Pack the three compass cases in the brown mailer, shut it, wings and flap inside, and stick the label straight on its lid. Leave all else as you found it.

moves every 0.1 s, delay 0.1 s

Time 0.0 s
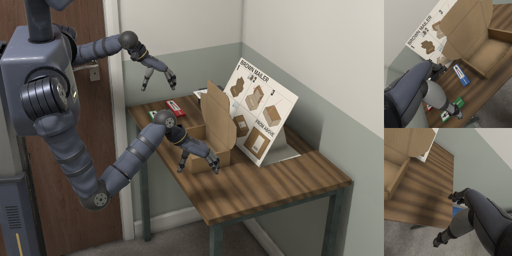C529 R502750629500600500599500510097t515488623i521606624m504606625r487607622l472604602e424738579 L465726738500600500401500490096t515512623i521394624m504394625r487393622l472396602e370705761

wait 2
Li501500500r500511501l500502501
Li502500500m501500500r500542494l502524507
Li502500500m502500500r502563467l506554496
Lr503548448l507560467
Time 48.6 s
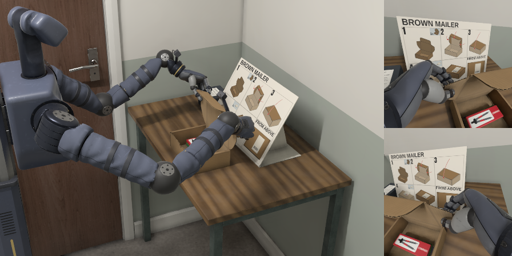C529 R536738674473571565593500538009t515534624i523558625m506557626r490540566l479539559e477718571 L510738739526571434407500462008t515464625i524440625m506442625r490460566l478461560e410742733

Rt500504500i500495500m500499499 Lt500500499i500505500m500505500
Rt500504500i500495500 Li500505500m500501500
R500500500500502500500t500502499i500498499m500497499 L499501500500499500500i500505500
R498500499500508500500t501509497i499495497m500493498r500501498l500500499 L497500499500492500500t501489498i499502499m500503499r500500499
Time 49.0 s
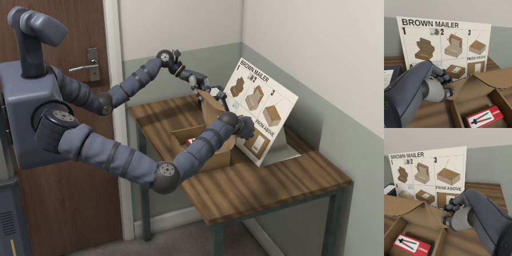C529 R536738673473571566593500537001t515537625i524553626m506554625r490540566l479539559e477718570 L510738739527571434407500462002t515463624i524447626m506446626r490460566l478461560e410742733

R495501498500515500500t502515494i498493496m499491496r500500497l500500497 L496500498500485500500t502482495i498503497m500507496r500500497l501500497
R493500498500519500500t502517494m499492496r500500497 L494500497500481500500t502479493i498506497m499509496
R493500498500519500500t502517494m499491496r500500497l501500497 L494500496500481500500t502482493i499507497m499510495r500500497e484515496
R493500499500519500500t502516494r500500497 L495500496500481500500i499507497m499511494r500500497l501499498e485512497
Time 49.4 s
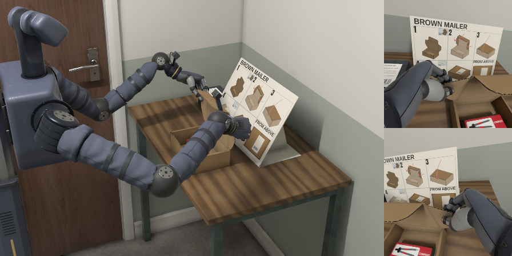C529 R535738673489571570599500515000t515539624i524551625m506552625r490540563l479540557e475720567 L508738738541571442419500442000t515459624i523447625m506445626r490460563l479461557e404749730

R493500500500519500500m500490495r500500497l500500498 L494500496500481500500r500500497l501499498e490512490
R492500500500519500500r500500497l500500498 L494500494500481500500m498512494r500500497l500500498e491510493
R491500501500519500500 L494500493500481500500m498513493r500500497l500500498e493507495
R490500502500519501500m498488493r499501498l500501498 L494500493500481500500e495505497
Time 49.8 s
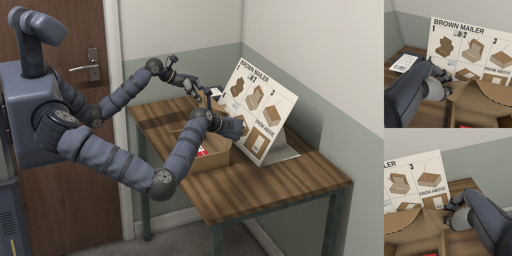C529 R533738672507571570599500490000t514539624i523551624m508553626r491540560l479540554e474723568 L507738737554571455436500423000t514458624i524447625m507444626r490460560l479460555e400753727

R489500503500519501500 L494500491499481500500t504484494i499505498r500499498l500499498e498503496
R488500505500519500500 L495500489499481500500e501501497
R488500506500519500500t505514495m496485492r500501499l500501499 L496500487500482501500m498516492r499499498l500499498e504497501
R486500509501519500500 L497500486500482501500e508496499
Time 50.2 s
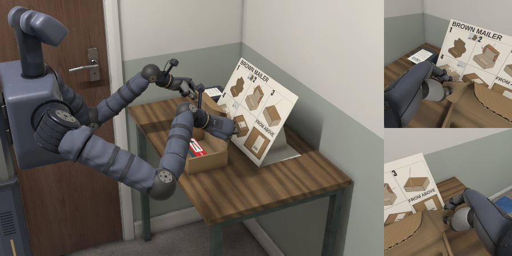C529 R530738672528571565592499461000t513541623i523551624m510555626r490541558l478541552e474727575 L504738735566570473461500408000t513458624i524447625m507443627r490459558l479459552e399754726

R485500512500518500500 L498500485499483500500e510496495
R486501514500517501500m495484492r500501499l500501499 L500501485t505485494i498507497r500498499l500499500e507496499
R487501516500516501500 L501502488500501501500m502512494e502496505
R487501518500515501500 L501501491500507501500e498497507
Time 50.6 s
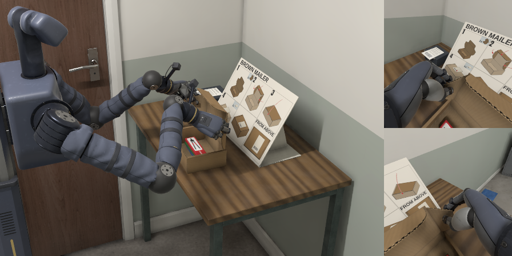C529 R525738675545570555578500437000t514540623i524552625m509554626r490542557l478542551e473729589 L503738730570570488483500401000t514459624i524445625m503447625r490458556l478458551e401753726

R489501521499514501500 L502501492500511501500i498511496m501508496e495499508
R493501521499511501500t504515494m496488493r500501499 L503501492500515501500e493499510
R496501520500508500500 L504501492499517501500t499483494i498510497m500508496e492498511
R498501518500505500500m498490494 L504501491499517500500e492497512
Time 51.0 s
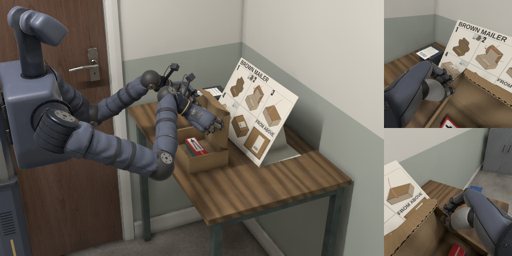C529 R522738682557570543560500420000t518538624i524555626m505551625r490543556l478542551e471729607 L503738728567571478468501405000t518460625i525442626m506448625r490457556l478458551e398752731

R499501517500501501500t499515495m501492496 L504502491499516500500e494497511
R499501515t496513495 L504502491499513500500e497498506
R498501512m500489494 Lt495484494i497514495
R497501508501493501500t493511496i496483495 L504502489499502501500t498481492m499509495
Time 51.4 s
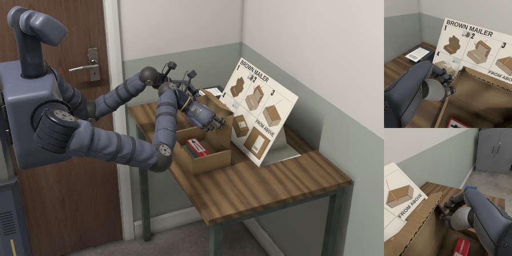C529 R523738685560570538555499416003t522540624i525562628m505554627r490543555l478542551e471727612 L503738727563571468454501411002t519460625i525440627m507446626r490457556l478458551e396751734

R496502504501488501500 L504502488498497501500
R495502500501484502500 L505502487498492500500
R495502497501481502500t493510496m501487493e507503469 L505502485499489500500
R496502496500479501500 L506502485499487501500
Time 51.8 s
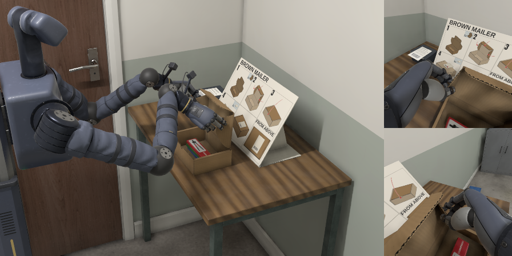C529 R523738684555570544563499422003t520540624i524562628m504553626r490543555l478542551e472728607 L503738726566570474463501407001t519459625i524440627m506446626r490457556l478458551e398752731

R497502496500477501500 L508502485498486501500e519495486
R498502497501477501500t492511495 L509502484498485501500e521490490
R498503499501478501500 L510502485499485501500e523490485
R498503501500478502500 L512502486499486501500e522492479
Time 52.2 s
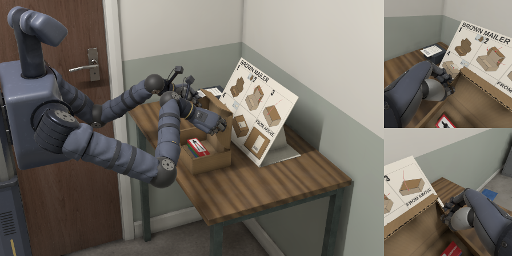C529 R523738680542571557581499442003t519539624i524562628m504552626r490543555l478542551e474729591 L505738723571570492488501401002t519459624i524440627m506445626r490457556l478458551e406751725

R498503503500479502500 L512502486499488501500e521492478
R497503505501482501500t491512495i498483494m501491494 L510502488498490501500e517493482
R496503507501485501500 L508502490498493500500t498483493
R495502508501489502500 L507501492498497500500
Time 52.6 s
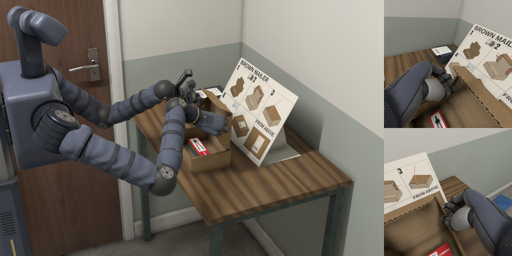C529 R524738678528571565593498462004t519538624i523561628m504551625r490543555l478542551e474727580 L508738721570570510513501401002t519459624i524438627m507444626r490457556l478458551e414747717

L505501493
R494502509501498501500t492514494m501492496 L501501495499507501500t498484494m499513494
R493502508501503501500t499517494m501492497 L496501498499511501500
R494502508501507501500 L492501502498515500500
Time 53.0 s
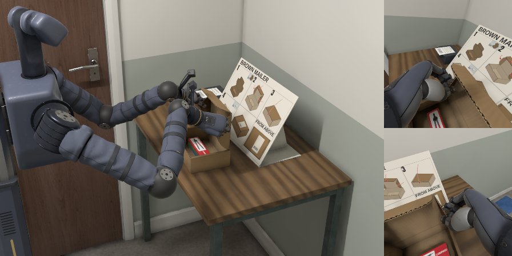C529 R524738677525571566594499466003t518538624i524560627m505551624r490543555l478542551e474727578 L508738721570570513517501401003t519458624i524438627m507444627r490457556l478458551e415747715

R495501506501509500500t499513496i498489497m500494498 L490501506498516500500t498488496i498512497m499510495
R496501504501511501500t499504499i499497499m500498499 L492501509499516500500t499496498i499503499m499503498
R498501503501511501500t499499500i499502500m500501499 L494501510499515501500t501501500i500498500m500498500
R500501502500510501500t499497500i500504500m500502499 L496501509500512501500t501502500i500496500m500497500
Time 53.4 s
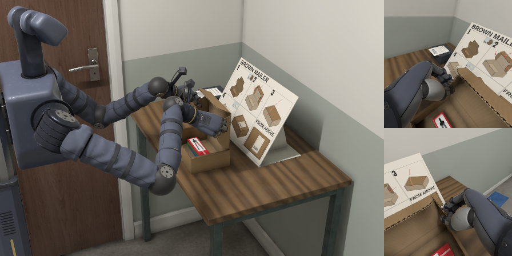C529 R523738678535571561587499450003t519538624i524559627m506551625r490543555l478542551e474729585 L505738724571570498498500400001t518458624i525439627m507445626r490457556l478458551e407750723

R500501500500508501500t499496500i500505500m500504500e501498512 L497501508500508500500t500504500i500495500m500496500
R500501500500505500500t500495500i500505500m500505500 L498500504500504500500t500505500i500495500m500495500
Rt499490500i499508499m500515501r500498504l501498503 L500500501500502500500t498513500i499492499m500488499r500502504l501502503
Rt498493500i500505499m500516500r500499503l501497504 Lt497512500i499497499m499489499r500501504l500501503
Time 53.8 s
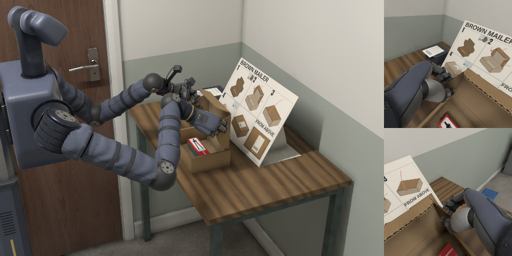C529 R523738678543570557580500440012t518534624i524564627m506555624r490543555l478542551e474729590 L503738727570571490485500401010t519462624i524434627m507439626r490457556l478458551e403751728

Ri500502499m500511500r500498506l500499503 L500500500i500500499m499494499r500502507l500501504
Rt498499500m500502500r500499504l500499502 Lt498503500m500501500
Rm500498501l500500502 Li500503499m500503500r500500503
R497494495t499495500i500505500m500502501r500500502 L494494501t499505500i500497499m500497500r500500502l500500502
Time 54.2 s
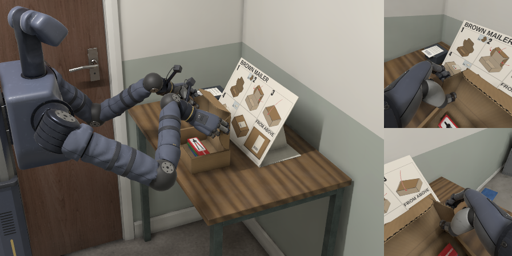C529 R523738678543571556580500440028t515527624i524568626m506569625r490540562l478540555e474729590 L503738727570571489484500401028t516473624i524431626m507431625r490460563l478460556e403751728

R491485488t500495500r500500502l500500502 L485485502i499496500m500496500r500500502e497497508
R490481483500496500500i500503500m500503500r500500502 L481481505500503500500l500500502e493496514
R493483482500490500500r500500502l500500502 L483482509500510500500t500502500i500499500r500500501
R499488484500486500500r500500502 L489489512500515500500
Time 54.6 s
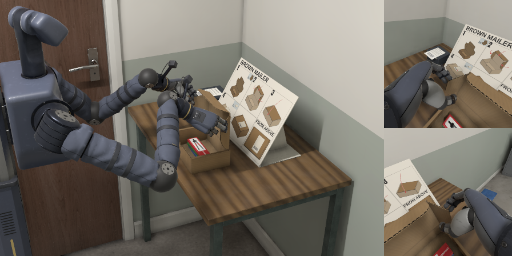C529 R520733673541571557581500442036t515522624i524573626m506572626r490540564l478540557e474728585 L498733728570570488483500402036t515478624i523427625m506428625r490460565l478460558e401750731

R504494488500483500500 L495495513500517500500l501501501
R507499491500482500500l501499501 L499499514500519500500
R508499491500482500500 L500500513500519500500
R508499491500482500500e497489470 L500499513500519500500
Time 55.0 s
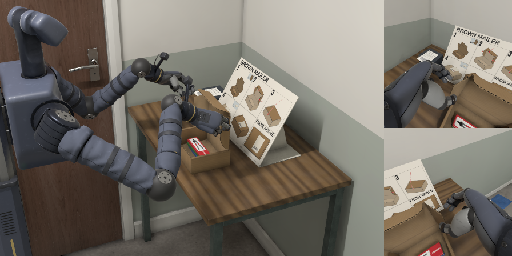C529 R521730668526571566593500463036t515522624i524573626m506572625r490540566l478539559e473726571 L495730733564571471458500409036t515479624i524427625m506427625r490460566l479460559e393748740

R508499491500481500500 L500499513500519500500
R508500491500481500500 L500499513500518500500
R508499492500482501500 L500499513500518500500
R508499492500482501500 L500499513499519500500
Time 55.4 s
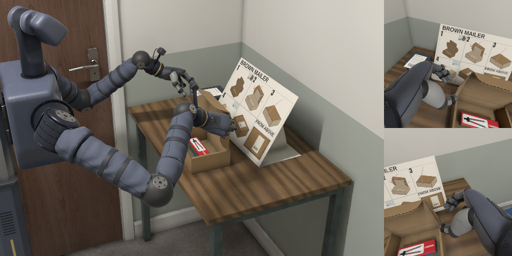C529 R523730664507571570600500491036t515522624i524573626m506572625r490540566l479539559e472721559 L495730737553571454434500425036t515479624i524427625m506427625r490460566l479460559e388744748

R508499492501482500500 L500499513499519500500
R508499493501482500500 L502499512500518499500
R509499496500482500500 L504500510500518499500
R511501503500482500500 L509500507500519500500
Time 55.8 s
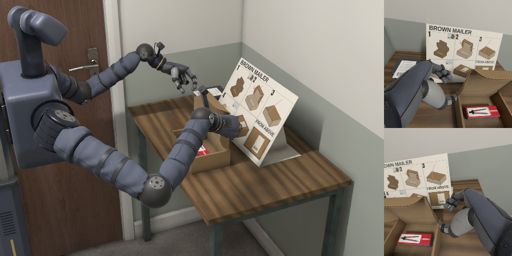C529 R526729661487571570598500518036t515522624i524573626m506572625r490540566l479539559e471717554 L495730743538571440416500446036t515479624i524427625m506427625r490460566l479460559e387739753

R513502511500481500500 L516502503500519500500
R515503516500481500500 L521503499500519500500
R515503517500482499500 L523503498500518500500
R515502517500482499500 L524503497501518500500
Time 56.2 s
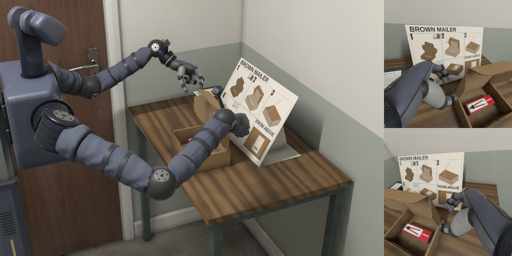C529 R532730666465571562588501548036t515522624i524573626m506572625r490540566l479539559e476716567 L502730744516570431403500477036t515479624i524427625m506427625r490460566l479460559e402729752

R514502517500482500500 L523503497501518500500
R512502516500484500500 L520502497500516500500
R510503513500488499500 L516502498500512500500
R506501507500493499500 L510501499501508500500
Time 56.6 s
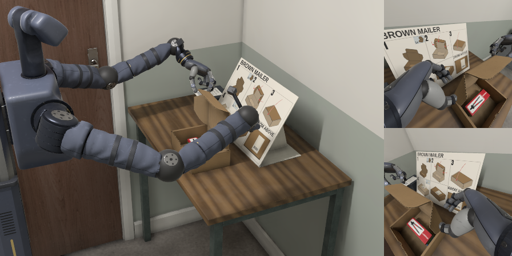C529 R537731672452570553574501567036t515522624i524573626m506572625r490540566l479539559e480713582 L510731742500570429400500500036t515479624i524427625m506427625r490460566l479460559e415718747

R502500502 L503500499
hold
hold
hold
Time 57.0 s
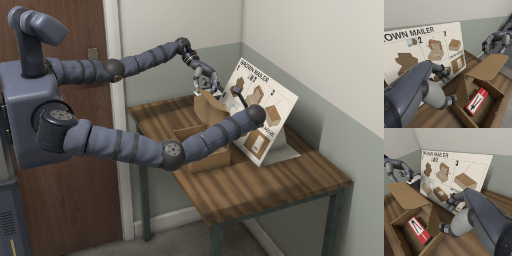C529 R538731673449570549570500572036t515522624i524573626m506572625r490540566l479539559e481710588 L512731742494571429400500507036t515479624i524427625m506427625r490460566l479460559e421711744

hold
hold
R499500500500499500500 L500501500
hold
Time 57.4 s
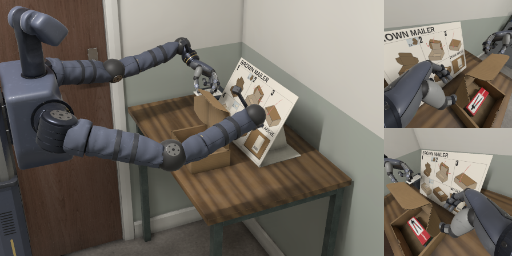C529 R538732673449571549570500572036t515522624i524573626m506572625r490540566l479539559e481711588 L512732742495571429400500507036t515479624i524427625m506427625r490460566l479460559e421711744

R500499500500500500500
hold
hold
R493507506 L499507491
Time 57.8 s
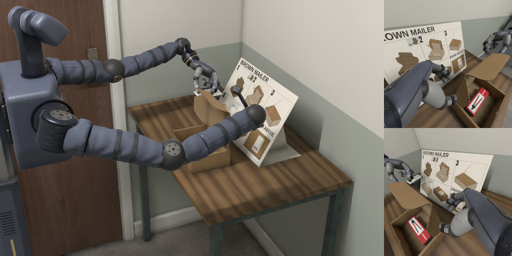C529 R538731673449571549569500572036t515522624i524573626m506572625r490540566l479539559e481710589 L512732742495571429400500507036t515479624i524427625m506427625r490460566l479460559e421711744

R486514512 L498514483
R484513514 L497513479
R485507514 L498506478500500499500
R485503516501500499500 L500502478500500498500
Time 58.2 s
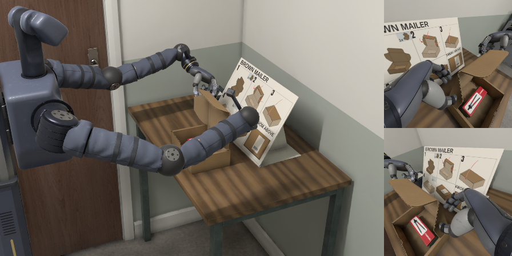C529 R533736678449571549569500572036t515522624i524573626m506572625r490540566l479539559e480714588 L511736735495571430400500507036t515479624i524427625m506427625r490460566l479460559e418719744

R486502516501500497500 L502501480500500497500
R488506510502500494500e497508491 L499506484502500494500
R488511503504500491500e495513483 L494511490503500492500
R488514498504500490500 L490514493504500490500t501498500
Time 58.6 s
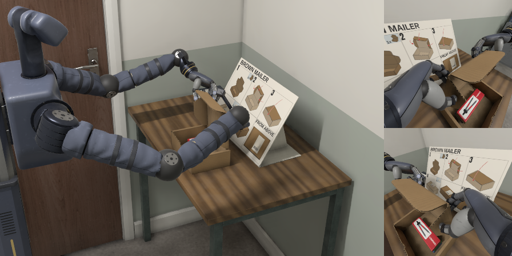C529 R527738684454573551569494572037t515521624i524573626m506572625r490540566l479539559e479718586 L511739727500573431400506507038t514480624i524427625m506427625r490460566l479460559e415726742

R488514496504500490500 L489513494504500489500
R488512495505500489500 L488513495504500488500
R488510495506500487500 L488511496505500488500i500501500
R488510495506500487500i500498499 L487509495505500487500
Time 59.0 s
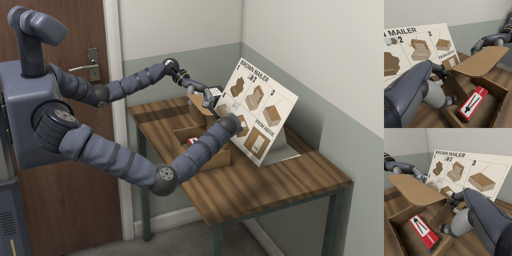C529 R523744682467576556567477571038t515521624i524574626m506572625r490540566l479539559e475725577 L506744725513576436403523508037t515479624i524427625m506427625r490460566l479460559e405737742

R488509495505500487500t501501500 L487509495505500487500t501499500
R488510495505500487500i500497499 L488510496505500487500
R488510495505500487500 L489511496505500487500i499502500
R489511495505500487500t501502500 L489512496505500487500i499503500
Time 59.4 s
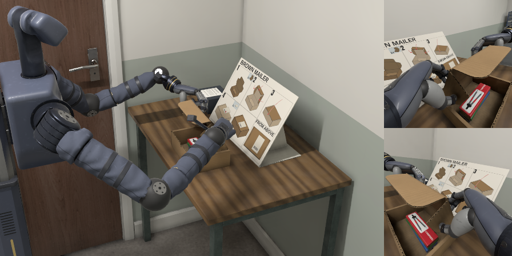C529 R518748680482577562560458568038t515521624i524574625m506572625r490540566l479539559e470732569 L502748723528577442410541511037t515479624i524426625m506427625r490460566l479460559e395747741

R491512496505500488500i499496500 L490512496505500487500t501499500
R493511497505500489500 L493511496504500489500i500503500
R495509498504500491500 L495509497503500491500
R498506499 L497506498i500503500
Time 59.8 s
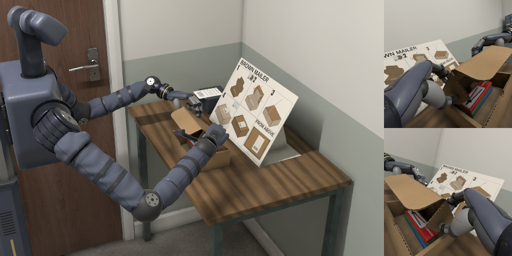C529 R514752679497574568550442565038t515521624i524573625m506572625r490540566l479539559e463739563 L498752722543574448419558514037t515479624i524427626m506427625r490460566l479460559e385755736

hold
R500501501500500500500
Rt501503500
R500499499t501500500i499500500m500503500
R500493491i500501500e502493490 Lt502498500i500503499
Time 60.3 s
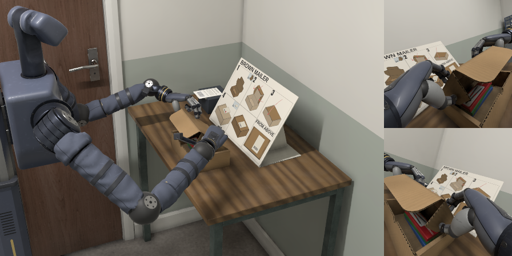C529 R514753679498573568550442564037t515520625i523572625m506572625r490540566l479539559e462739563 L498753722544573448420558514037t515479624i524428626m506427625r490460566l479460559e385755736

R499485483499501500500t501502500i500498500m500499500
R495479483497505499500t501503500m500498500
R490477489496509498500t500501500i500499500
R487475496495512498500i500501500
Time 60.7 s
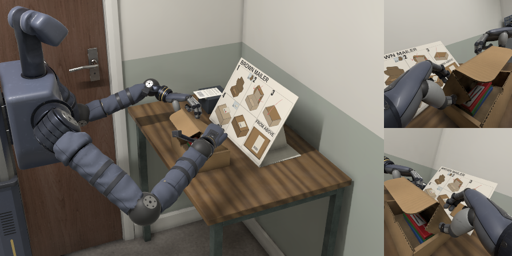C529 R513746672502575566552443564035t516522625i523571625m506573625r490540566l479539559e462734555 L498753722544573448420558514036t515479624i524428625m506427625r490460566l479460559e385755736

R487475501493514498500
R487476504493515497500
R486477505493516496500 Lt501499500
R484482510493516497500
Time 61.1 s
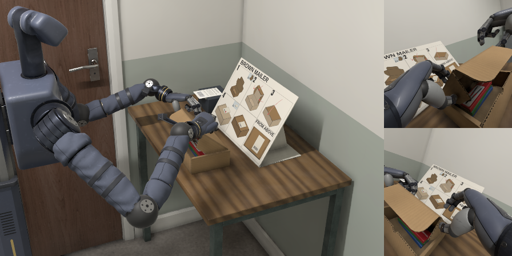C529 R507735673518581556563447557036t515522625i523572625m506572625r490540566l479539559e461741562 L498753722544573448420558514036t515478625i524428625m506427625r490460566l479460559e385755736

R483489516492516497500
R481497523492516497500 Li499503500
R479502530492516497500
R478507534492515497500
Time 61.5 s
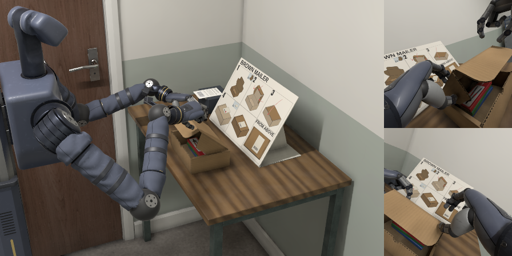C529 R500732680534585541573449545036t515522625i523572625m506572625r490540566l479539559e461746583 L498753722544573448420558514036t515479625i524428625m506427625r490460566l479460559e385755736

R477509535492515497500
R479511533493514497500e492500554
R483512529494512497500 Lt500499500
R490515519496508498500 L503498505500501501500t500509500i500494500m500491500
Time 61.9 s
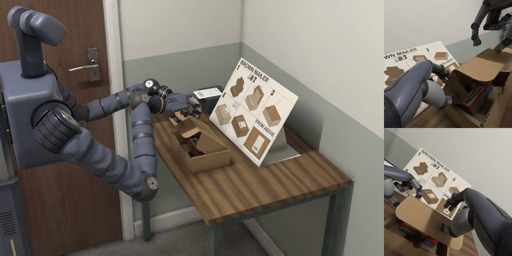C529 R492735692544587525579450535036t515522625i523572625m506572625r490540566l479539559e459747602 L498753722544573448420558514036t515479625i523427626m506427625r490460566l479460559e385755736

R497518509498503499500 L507494513500502503500t500514499i500488499m500488500
R501515502 L512497515498503507500t500514499
R502508500t500499500 L516506511497504513500t500506500i500494500
L518513508496505516500t500500501
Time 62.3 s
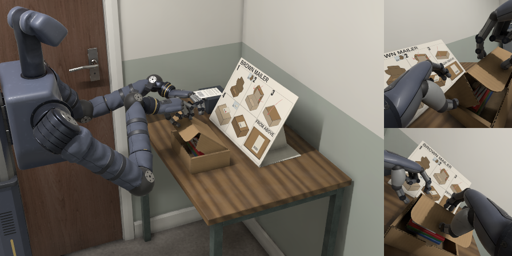C529 R490741697547586518581450531037t515521625i523572625m506573625r490540566l479539559e455748609 L500752726538575446417554516059t515491624i523417625m507417625r490460566l479460559e390751739

Ri501500500 L519514508496505517500
L519514508497505517500t500498500
L518514507497505517500
Ri500499500 L515515505497504514500
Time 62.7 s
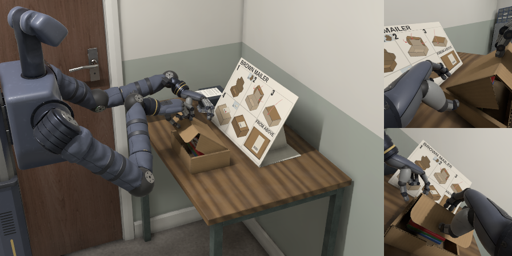C529 R490742697547586518581450531038t515521625i524573625m506573626r490540566l479539559e455748609 L507758729514578439408532521061t515491625i524415625m507416625r490460566l479460559e406739740

Rt499501500 L511517502498503510500
L508519500499502508500
Rt499501499m501499499 L503519497500501506500
L497520494
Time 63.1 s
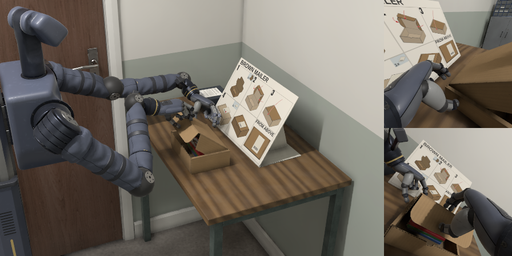C529 R490742697547586518581450531038t515521625i524573626m506573626r490540566l479539559e455748608 L512765730497577436405517525060t515490624i523415625m507416625r490460566l479460559e421724736

Ri499499500 L495517495500500501500
Rt499501500m500499500
Ri499498499m499500500
R500500499t501505500i500496500m499498500r500500499 L500500500
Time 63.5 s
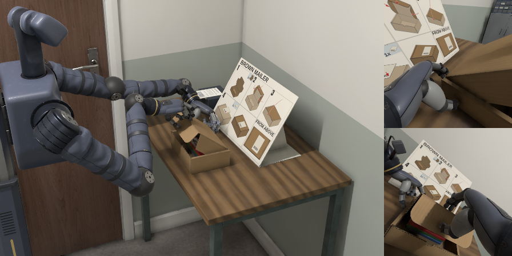C529 R490742697547587518581450531037t514521624i523573626m507573625r490540566l479539559e455748608 L511771729494576436404514525060t515490624i523415625m507416625r490460566l479460559e422725735

Rt501509499i500494499m499496499r500500497l500500498
R501503500t501510498m500495499l501500497
R503508501t501506499i500495499r500500497
R505511502t500502500m500498500r500500497l501501497
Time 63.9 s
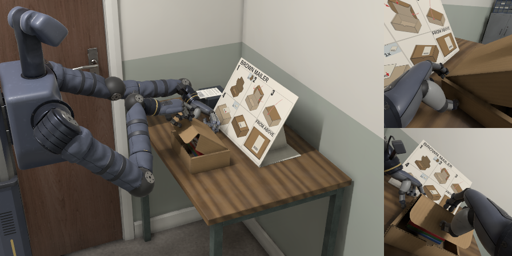C529 R491742697547587518581450531028t515527623i524569625m506570624r490540564l479539557e455749608 L511771729495576436404514525060t515490624i523415625m507416625r490460566l479460559e421725735

R506512502t500499500
R507513502t500499500i500499500r499501498l500501499
R508513503
R506513502t501500501i500501501m500501501r500501501l500500501
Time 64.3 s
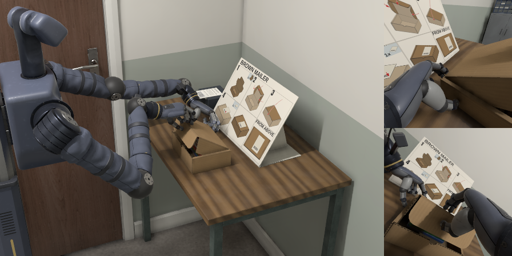C529 R492747698547587518581450531027t515526623i524567625m506568624r490540561l479540555e455750607 L511771729495576436404514525060t515490624i523415625m507416625r490460566l479460559e421725735

R504513501t501500501r500500502e500501496 Li501502500
R502514500l500500502e500501495
R499513499t501501500r500500502
R496513498
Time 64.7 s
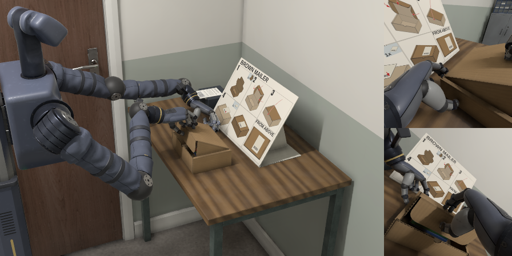C529 R493752699547587518581450531032t515522625i524568626m506569625r490541562l479540556e454751605 L511771729495576436404514525061t515490624i524414625m507416625r490460566l479460559e421725735

R494511497t500502500l500499501 Li500503500
R492509496r500500501
R490507496 Li500503500
R489507496l501500501
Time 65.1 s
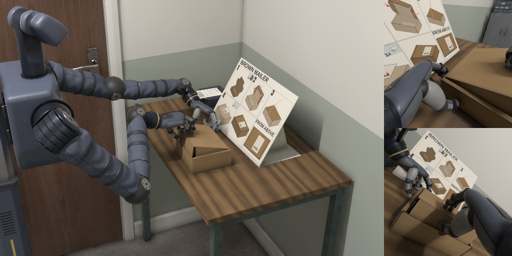C529 R491756697547586518581450531035t515521625i524570626m506571626r490541564l478539557e452753604 L511771729495576436404514525060t515490624i524416625m507416625r490460566l479460559e421725735

R490509496t500498500i500503500m500502500r500500502l500500502
R493511497i500503499m500502499l500500502
R496513498i500503499
R498514499i499501499r500499501
